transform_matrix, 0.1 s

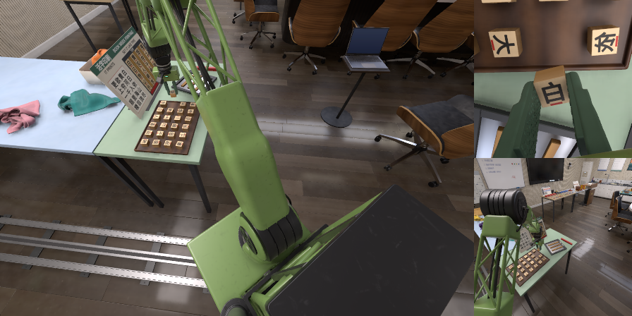R 873 -46 64, 0 0 -100, 45 89 0, 27. Base. Camera -1 154 669, 47 -33 -82, -57 -82 0
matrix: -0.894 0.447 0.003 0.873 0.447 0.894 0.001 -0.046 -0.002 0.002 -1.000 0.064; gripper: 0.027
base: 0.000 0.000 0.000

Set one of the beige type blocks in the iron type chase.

matrix: -0.991 0.132 0.002 0.899 0.132 0.991 0.002 -0.072 -0.002 0.002 -1.000 0.067; gripper: 0.021
